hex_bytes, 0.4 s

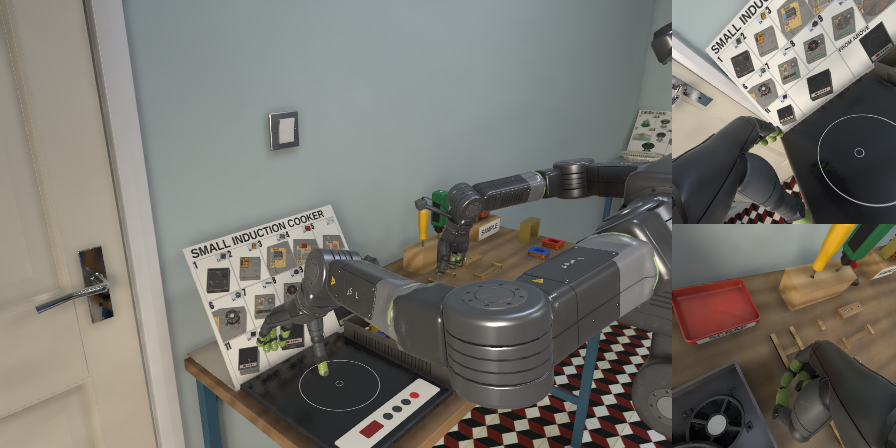R 257 545 1176, -23 93 -31, 14 34 93, 0, tips 18 35 106, 19 54 108, 7 44 66, -10 42 59, -21 40 54. L -71 493 750, 0 100 0, 70 0 -71, 96, tips 15 12 123, 21 -106 124, 4 -106 125, -13 -107 122, -28 -104 102. Base. Camera 627, -1 32 95, 100 2 0

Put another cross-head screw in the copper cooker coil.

AAC50B9948137F97CCFF1800800800800800800800800800800800800800800800800800800800800800000800800800800800800800800800800800800800800800800800800
